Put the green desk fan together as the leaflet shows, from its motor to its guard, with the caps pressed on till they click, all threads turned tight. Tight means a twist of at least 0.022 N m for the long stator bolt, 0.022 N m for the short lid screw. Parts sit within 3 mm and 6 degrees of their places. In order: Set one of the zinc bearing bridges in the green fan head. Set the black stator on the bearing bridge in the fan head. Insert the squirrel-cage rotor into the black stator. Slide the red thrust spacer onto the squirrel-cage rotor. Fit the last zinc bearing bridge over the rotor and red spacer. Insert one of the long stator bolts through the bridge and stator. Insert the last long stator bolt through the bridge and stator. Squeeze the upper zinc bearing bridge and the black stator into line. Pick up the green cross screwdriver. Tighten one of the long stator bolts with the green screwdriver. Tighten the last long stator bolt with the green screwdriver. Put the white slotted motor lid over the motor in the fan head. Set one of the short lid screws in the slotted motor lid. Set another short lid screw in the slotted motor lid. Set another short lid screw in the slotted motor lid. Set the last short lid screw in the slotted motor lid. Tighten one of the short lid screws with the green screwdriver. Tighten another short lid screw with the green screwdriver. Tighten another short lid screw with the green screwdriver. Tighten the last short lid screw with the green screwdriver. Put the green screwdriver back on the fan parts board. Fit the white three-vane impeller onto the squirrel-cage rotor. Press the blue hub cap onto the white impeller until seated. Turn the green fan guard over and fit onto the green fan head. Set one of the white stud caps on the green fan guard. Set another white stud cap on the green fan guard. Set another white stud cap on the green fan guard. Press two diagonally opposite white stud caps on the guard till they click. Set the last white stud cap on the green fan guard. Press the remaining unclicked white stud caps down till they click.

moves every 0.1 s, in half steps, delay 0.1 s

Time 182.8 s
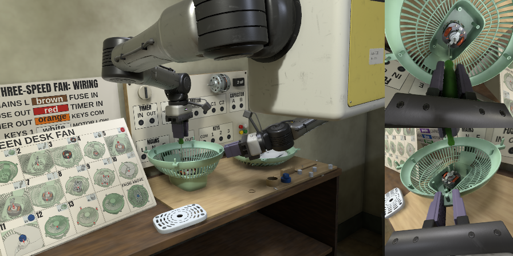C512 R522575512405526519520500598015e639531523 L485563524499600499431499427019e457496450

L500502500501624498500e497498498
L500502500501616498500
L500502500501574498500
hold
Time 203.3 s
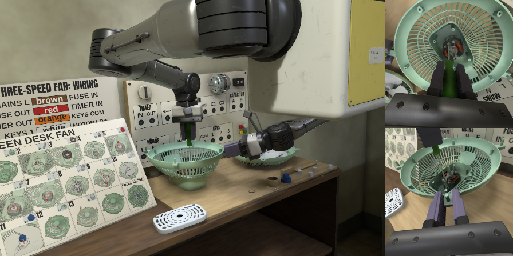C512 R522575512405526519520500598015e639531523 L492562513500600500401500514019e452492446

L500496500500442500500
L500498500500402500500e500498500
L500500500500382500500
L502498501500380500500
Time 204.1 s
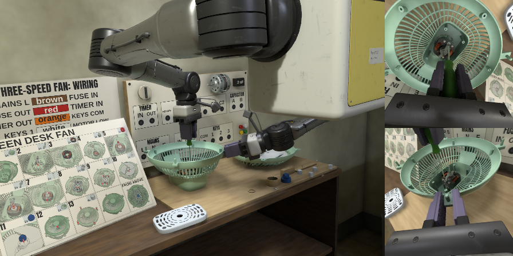C512 R522575512405526519520500598015e639531523 L492562513500600500467500406019e451492446

L500500500500376500500
L500500503500378500500e502496501
L500500500500378500500
L500498500500378500500
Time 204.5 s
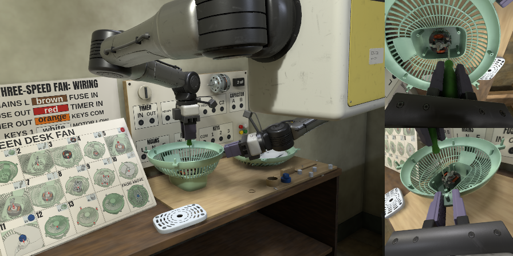C512 R522575512405526519520500598015e639531523 L492562513500600500552500415019e452492446

L500500500500378500500e500502500
L499500502500378500500
L500500500500376500500e500500500
L500500500500376500500
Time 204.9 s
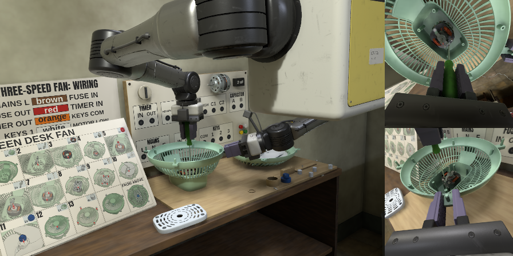C512 R522575512405526519520500598015e639531523 L492562513500600500599500486019e451493446

L500500500500378500500e500496500
L500500500500378500500
L500498500500378500500
L500500500500378500500e500502500
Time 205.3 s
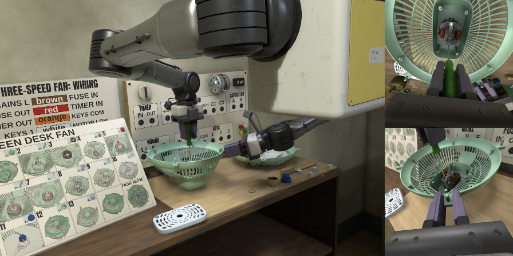C512 R522575512405526519520500598015e639531523 L492562513500600500573500568019e451493446

L498500499500378500500
L498500499500378500500e498500499
L500500500500376500500
L500500500500384500500e498498499
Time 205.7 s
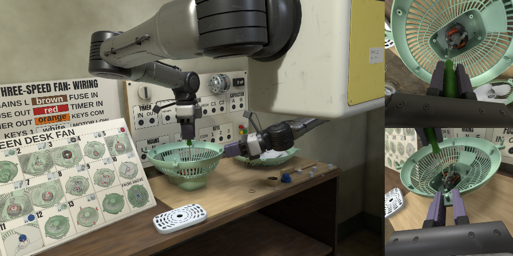C512 R522575512405526519520500598015e639531523 L492562513500600500494500600019e451493446

L500504500500426500500
L500506500500480500500
L500504500500546500500
L500502500500596500500
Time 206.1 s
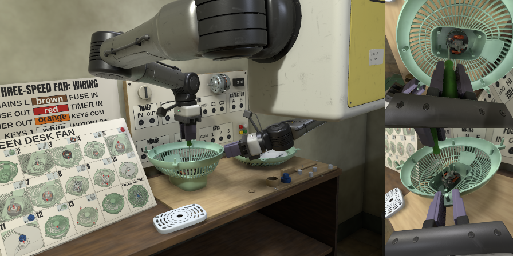C512 R522575512405526519520500598015e639531523 L492562513500600500457500590019e451494446

L500502500500618500500e502496501
L500502500500622500500
L500502500500624500500
L500502500500624500500e500498500
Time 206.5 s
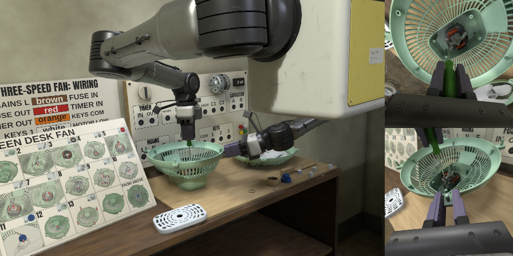C512 R522575512405526519520500598015e639531523 L492562513500600500538500592019e451494446

L500502500500624500500
L500502500500624500500
L501502498502624501500e500496500
L500502500502624501500
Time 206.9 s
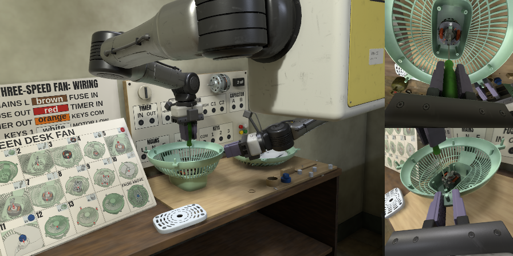C512 R522575512405526519520500598015e639531523 L492562513500600500596500528019e451493446

L500502500500624500500
L500502500500624500500e500498500
L500502500502624501500
L500502500502624501500
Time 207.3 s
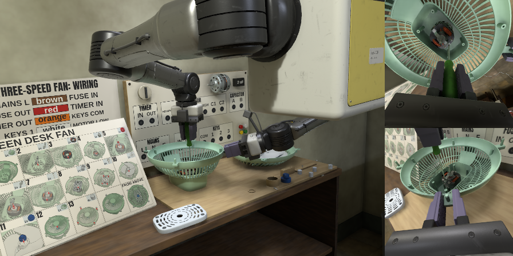C512 R522575512405526519520500598015e639531523 L492563513501600500582500443019e451493446

L500502500500624500500e500498500
L500502500500624500500
L500502500502624501500
L501502498502624501500e500498500
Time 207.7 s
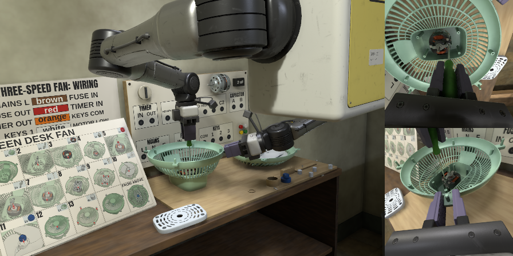C512 R522575512405526519520500598015e639532523 L492563513500600500506500400019e451493446

L500502500502624501500
L500502500500624500500
L500502500500622500500e502496501
L500502500500624500500
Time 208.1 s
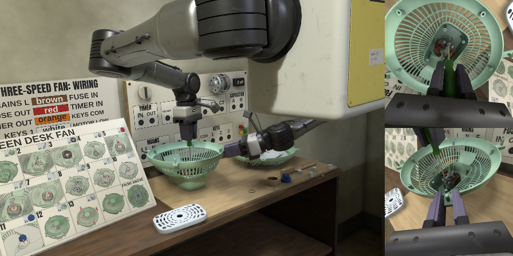C512 R522575512405526519520500598015e639531523 L492563513500600500426500432019e452492446

L500502500500624500500
L500502500500616500500
L498502499501574498500e497498498
hold
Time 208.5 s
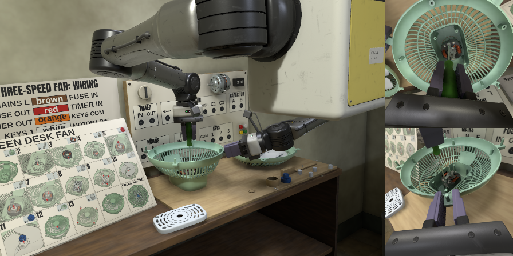C512 R522575512405526519520500598015e639531523 L492563513500600500400500510019e452492446

L500502500500504500500
hold
hold
L500498500500494500500
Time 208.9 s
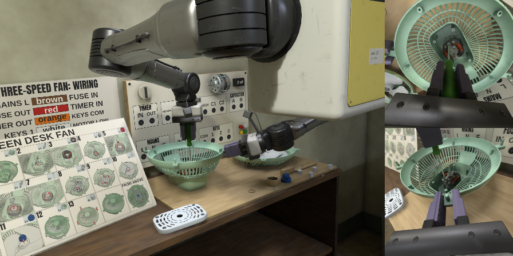C512 R522575512405526519520500598015e639531523 L492563513500600500401500515019e452492446

L500496500500480500500
L500496500500442500500
L500498500502402501500
L500500500500382500500e500496500
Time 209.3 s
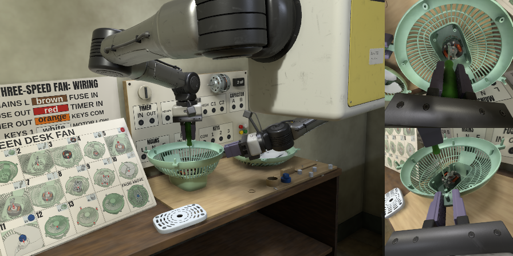C512 R522575512405526519520500598015e639531523 L492562513500600500401500487019e451492446

L500500500500378500500
L499498502500378500500
L502500501500376500500e500500500
L500500500500376500500
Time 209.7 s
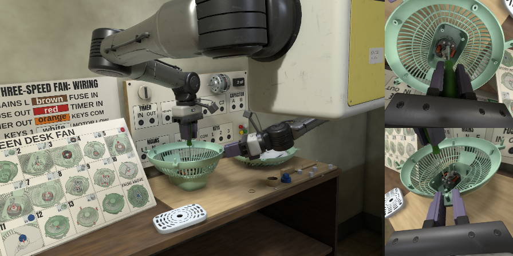C512 R522575512405526519520500598015e639531523 L492562513500600500447500415019e451492446

L500498500500378500500
L500498500500378500500e500500500
L500500500500378500500
L502500501500378500500e502498501
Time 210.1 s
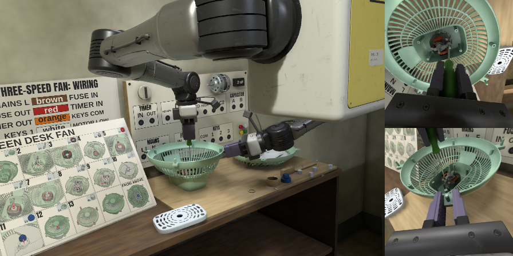C512 R522575512405526519520500598015e639531523 L492562513500600500533500405019e451492446

L500500500500378500500
L499500502500378500500e502498501
L497500500500378500500
L500500500500378500500
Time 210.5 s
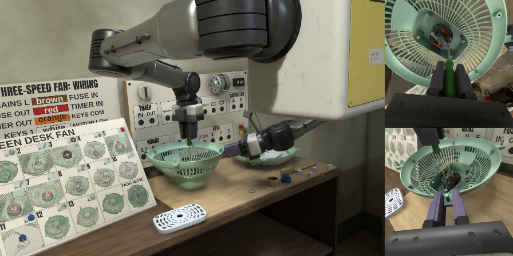C512 R522575512405526519520500598015e639531523 L492562513500600500594500465019e452492446

L500502500500376500500e500500500
L500500500501376498500
L500498500501378498500
L498500499500378500500e500498500
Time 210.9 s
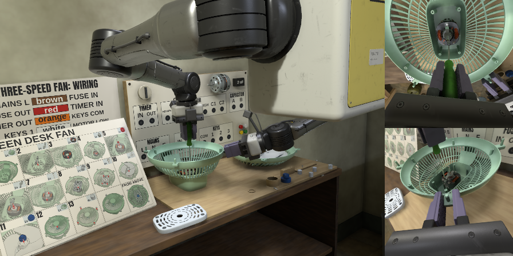C512 R522575512405526519520500598015e639532523 L492562513500600501586500551019e451493446

L500500500500378500500
L500498500500378500500
L501500498500378500500e500500500
L500500500500378500500
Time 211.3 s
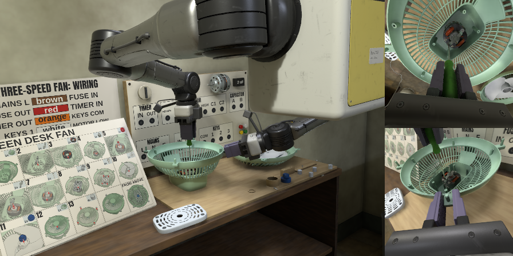C512 R522575512405526519520500598015e639531523 L492562513500600500516500599019e451493446

L500500500500386500500
L500504500500426500500e500502500
L500506500500478500500
L500504500500544500500
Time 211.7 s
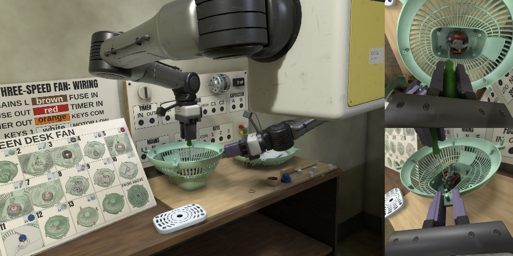C512 R522575512405526519520500598015e639532523 L492563513500600500453500588019e452493446

L500504500500596500500e502500501
L500504500500620500500
L500504500500624500500e502496501
L500504500500624500500
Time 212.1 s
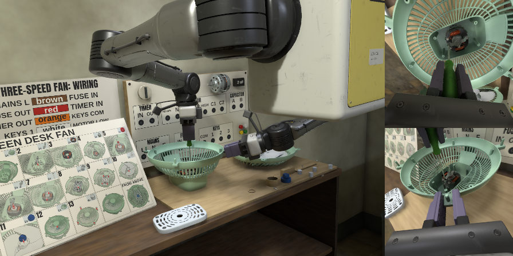C512 R522575512405526519520500598015e639531523 L492563513500600500517500599019e452493446

L500504500500624500500
L500504500500624500500e500500500
L500502500500624500500
L500502500502624501500
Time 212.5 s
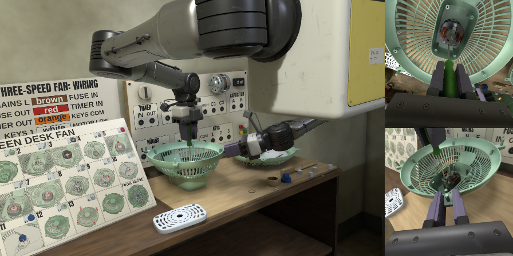C512 R522575512405526519520500598015e639532523 L492563513500600500587500548019e452493446

L500502500502624501500e500498500
L500502500500624500500
L500502500500624500500
L501502498500624500500e500498500
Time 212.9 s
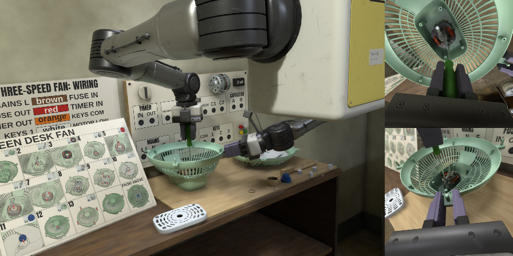C512 R522575512405526519520500598015e639531523 L492563513500600500593500462019e452493446

L501502498502624501500
L500502500502624501500
L500502500500624500500e502498501
L498502499500622500500
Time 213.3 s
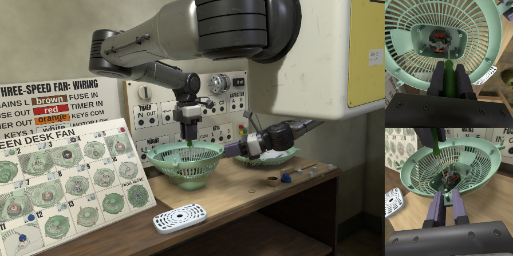C512 R522575512405526519520500598015e639531523 L492563513500600500528500404019e452492446

L500502500502622501500
L500502500502624501500e500498500
L499502502500624500500
L499502502500624500500
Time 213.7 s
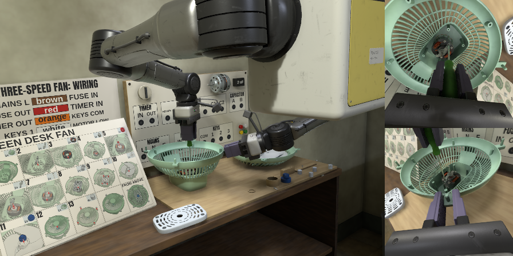C512 R522575512405526519520500598015e639531523 L492563513500600500443500418019e452492447

L499502502503624500500e497498498
L498502499503624500500
L500502500503616500500
L500502500502574501500
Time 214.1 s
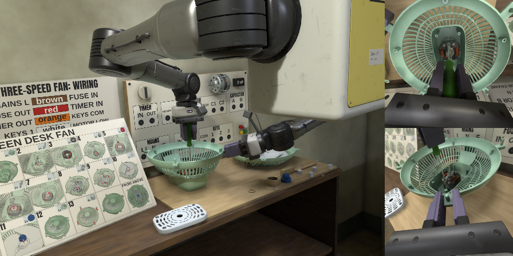C512 R522575512405526519520500598015e639532523 L492563513500600500400500492019e451492446

L499502502500530500500
L499502502
hold
hold
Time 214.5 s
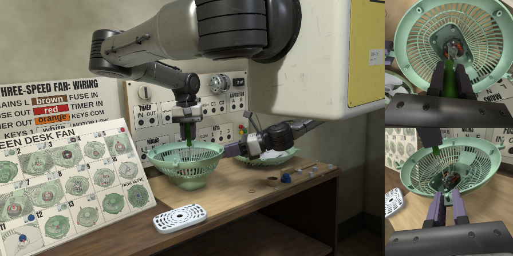C512 R522575512405526519520500598015e639532523 L492563513500600499401500515019e452493446

L500498500503492500500
L500494500503480500500e500490503
L502494501500442500500
L502496501500402500500
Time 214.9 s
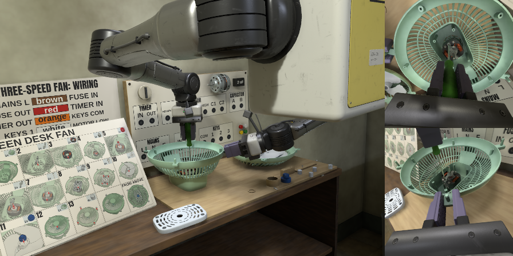C512 R522575512405526519520500598015e639531523 L492562513500600500400500505019e451491446

L502500501500380500500e502498501
L500500500500378500500
L500500500500378500500
L500500500500378500500e500500500
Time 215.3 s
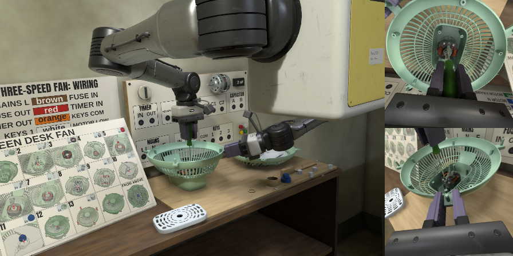C512 R522575512405526519520500598015e639531523 L492562513500600500430500429019e451492446

L500500500500378500500
L499498502500378500500
L500500500500376500500e500498500
L500500500500376500500
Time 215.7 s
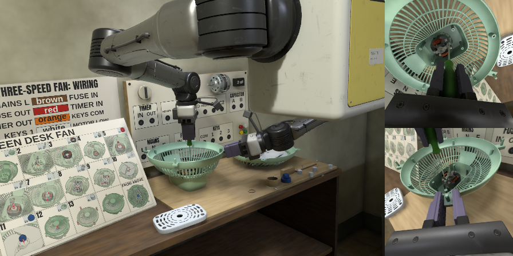C512 R522575512405526519520500598015e639531523 L492562513500600500511500401019e452492446

L500500500500378500500
L499500502500378500500e502496501
L500500500500378500500
L500498500500378500500
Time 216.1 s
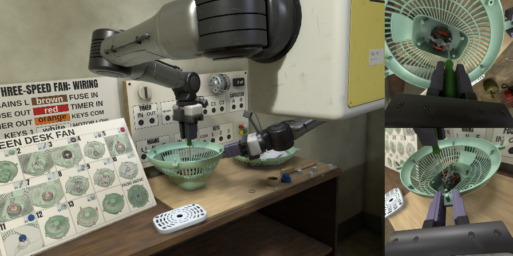C512 R522575512405526519520500598015e639531523 L492562513500600500584500445019e452491447

L500500500500378500500e500502500
L497500500500376500500
L500500500500376500500e500498500
L500500500501378498500
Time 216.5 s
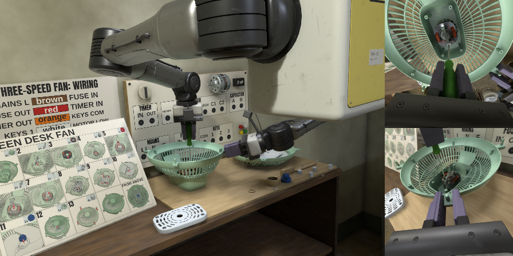C512 R522575512405526519520500598015e639532523 L492562513500600500595500531019e452492446

L500500500500378500500
L498500499500378500500e500498500
L500500500500378500500
L500500500500378500500
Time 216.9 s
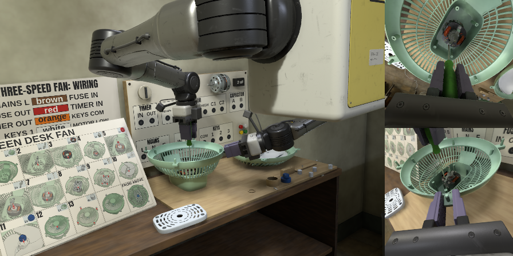C512 R522575512405526519520500598015e639531523 L492562513500600500537500593019e452492446

L501500498500376500500e498500499
L498500499500386500500
L500502500500428500500
L500506500500478500500
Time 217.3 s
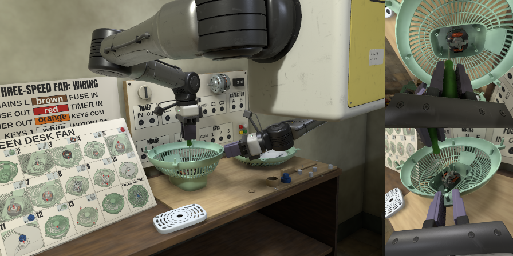C512 R522575512405526519520500598015e639532523 L492562513500600500457500590019e451492446

L500506500500544500500e502498501
L500504500500594500500
L500502500500620500500
L500502500500624500500e502498501
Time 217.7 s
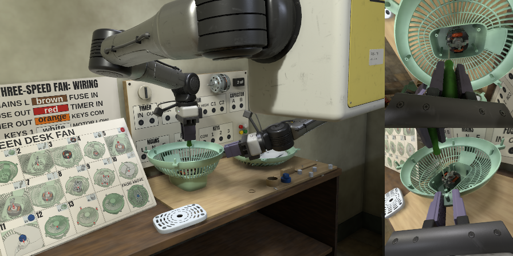C512 R522575512405526519520500598015e639532523 L492563513500600500494500600019e452493446

L500502500500624500500
L500502500500624500500
L500502500500624500500e500500500
L500502500500624500500
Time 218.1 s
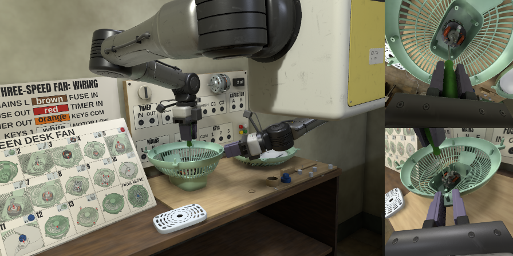C512 R522575512405526519520500598015e639531523 L492563513500600500575500567019e452492446

L500502500502624501500e500496500
L500502500502624501500
L500502500500624500500
L500502500500624500500e500498500
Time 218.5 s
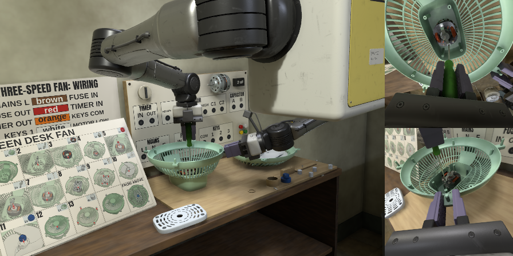C512 R522575512405526519520500598015e639531523 L492563513500600500599500484019e452492446

L500502500500624500500
L500502500502624501500
L500502500502624501500e500498500
L500502500500624500500
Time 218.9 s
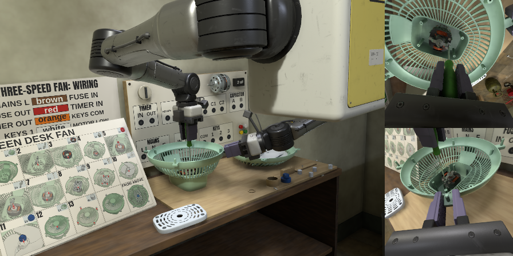C512 R522575512405526519520500598015e639531523 L492563513500600500549500413019e452492446

L500502500500624500500
L500502500500622500500e502498501
L500502500501624498500
L500502500500624500500
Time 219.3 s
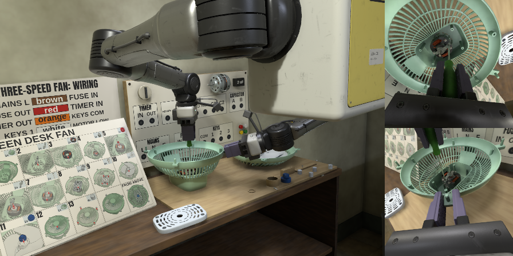C512 R522575512405526519520500598015e639531523 L492563513500600500463500407019e452492447

L500502500502624501500e500498500
L500502500503624500500
L500502500501624498500
L500502500500616500500e500500500
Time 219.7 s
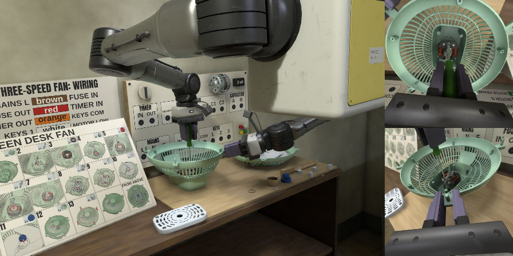C512 R522575512405526519520500598015e639531523 L492563513500600500404500471019e452492446

L500500500500574500500
L500500500500530500500
hold
hold
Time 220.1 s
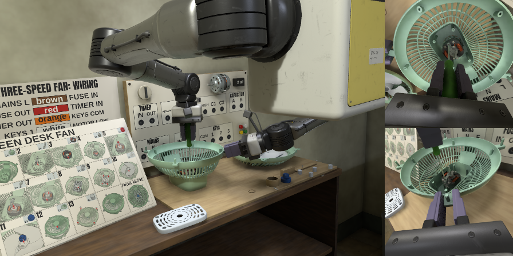C512 R522575512405526519520500598015e639531523 L492563513500600500401500515019e452492446

L500498500500492500500
L500496500500480500500
L500496500500442500500
L500496500500404500500e498496499
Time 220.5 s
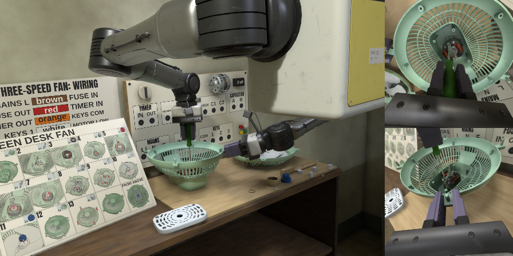C512 R522575512405526519520500598015e639531523 L492562513500600500400500504019e452492446

L500500500500382500500
L502500501500378500500e502496501
L502500501500378500500
L502498501500378500500
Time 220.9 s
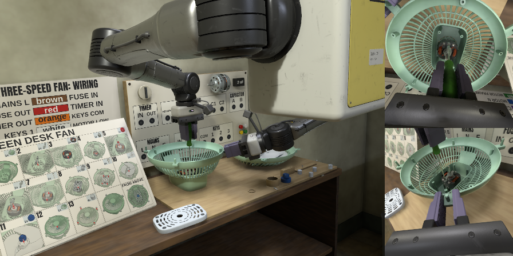C512 R522575512405526519520500598015e639531523 L492562513500600500430500429019e452491446

L500500500500376500500e500498500
L500500500500376500500
L500500500500378500500
L500500500500378500500e500498500
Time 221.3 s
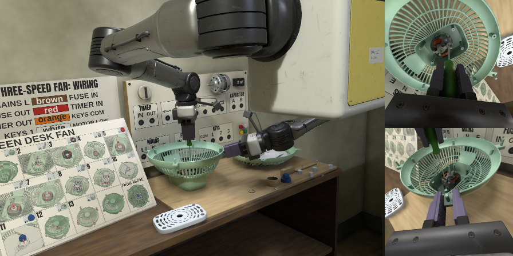C512 R522575512405526519520500598015e639531523 L492562513500600500511500401019e452492446

L500500500500378500500
L500500500500378500500
L500500500500378500500e500500500
L499500502500378500500
